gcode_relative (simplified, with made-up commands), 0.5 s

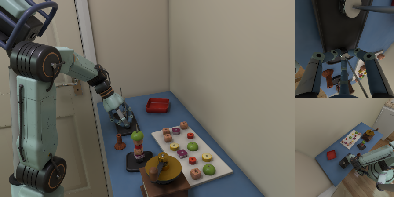R 348 128 34, 33 -30 -89, 66 -60 45, 22, tips 0 -19 146, 16 9 146, -17 8 146. Base. Camera -15 -738 605, 43 79 -44, 86 -51 -5

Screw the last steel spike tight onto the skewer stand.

G91 G1 X-0.8 Y0.0 Z0.0 A0.0 B-0.4 C-5.8 S28.3
M100 (thumb) 0.0 -13.5 4.2
M100 (index) 15.4 8.1 6.4
M100 (middle) -15.9 7.4 6.2
